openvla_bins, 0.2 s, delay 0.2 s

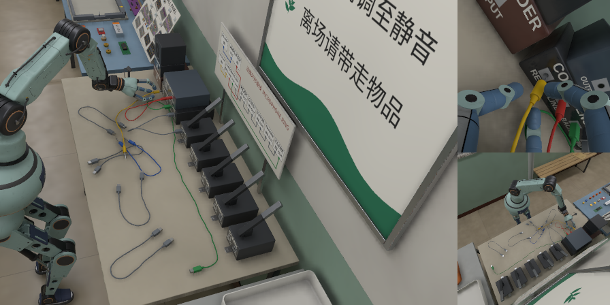R -364 -286 2158, 79 13 59, 56 23 -80, 29, tips 0 -22 146, 19 11 147, -20 11 147. Base. Camera 1358, 13 -72 -69

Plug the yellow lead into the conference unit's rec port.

128 127 128 128 128 128 30 128 130 128 127 127 128 129 127 128 128 128 128
